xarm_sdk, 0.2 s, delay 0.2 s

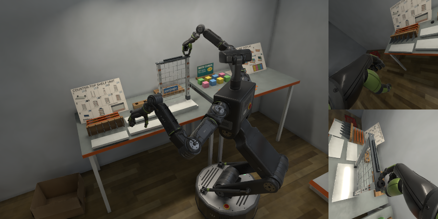R 551 -300 1193, 0 0 -100, 90 43 0, 3, tips 5 35 125, 27 62 125, 6 45 71, -10 42 62, -22 41 55. L 378 503 1050, 9 2 -100, -96 -27 -9, 56, tips 15 -11 124, 21 -82 125, 4 -83 125, -13 -82 122, -27 -85 109. Base. Camera -404 1220 1798, 54 -65 -53, -80 -60 -7
right.set_servo_cartesian([551.2, -299.6, 1193.0, 179.8, 0.2, 115.8])
right.set_gripper_position(28)
right.move_thumb(5.4, 35.2, 124.5)
right.move_index(26.5, 61.9, 125.1)
right.move_middle(6.3, 44.7, 70.5)
right.move_ring(-10.2, 42.1, 61.8)
right.move_little(-21.9, 41.0, 55.5)
left.set_servo_cartesian([378.4, 503.5, 1049.7, -174.6, -0.3, -74.6])
left.set_gripper_position(500)
left.move_thumb(14.8, -10.9, 124.2)
left.move_index(20.8, -82.0, 125.0)
left.move_middle(4.1, -82.7, 125.3)
left.move_ring(-12.7, -82.4, 122.0)
left.move_little(-27.4, -84.6, 109.3)
base.move(0.0, 0.0, 0.0)

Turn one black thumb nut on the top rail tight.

right.set_servo_cartesian([551.1, -299.8, 1192.8, 179.8, 0.2, 115.7])
right.set_gripper_position(0)
right.move_thumb(18.6, 44.4, 120.4)
right.move_index(17.4, 52.8, 121.5)
right.move_middle(6.3, 44.6, 70.6)
right.move_ring(-10.2, 42.0, 61.5)
right.move_little(-21.4, 41.1, 55.0)
left.set_servo_cartesian([378.3, 503.5, 1049.7, -174.6, -0.2, -74.6])
left.set_gripper_position(502)
left.move_thumb(14.9, -10.4, 124.4)
left.move_index(20.8, -82.5, 125.1)
left.move_middle(3.7, -83.2, 125.0)
left.move_ring(-12.7, -81.8, 121.9)
left.move_little(-27.5, -84.8, 108.8)
base.move(0.2, 0.1, 0.0)
